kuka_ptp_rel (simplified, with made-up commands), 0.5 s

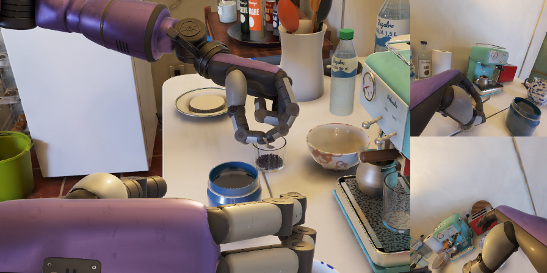R joints 67 52 -64 135 20 -67 138, 753 -126 1116, 45 78 -43, 87 -50 0, 132, tips 26 3 218, 41 161 219, 11 161 219, -17 71 116, -37 69 104. L joints 71 57 -80 80 143 -31 -20, 895 339 903, -2 -77 -64, -96 20 -21, 0, tips 29 -71 195, 32 -93 198, 11 -79 110, -18 -75 98, -39 -73 89. Torso joints 417. Camera 728 -545 1439, 4 87 -50, 99 -9 -7

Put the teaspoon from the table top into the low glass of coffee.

R: PTP_REL {A1 0.12, A2 -0.12, A3 0.00, A4 0.00, A5 0.07, A6 -0.17, A7 -0.05}
R: GRIP(132.4)
L: PTP_REL {A1 -3.95, A2 -0.87, A3 4.71, A4 -1.61, A5 -1.62, A6 -1.57, A7 -0.39}
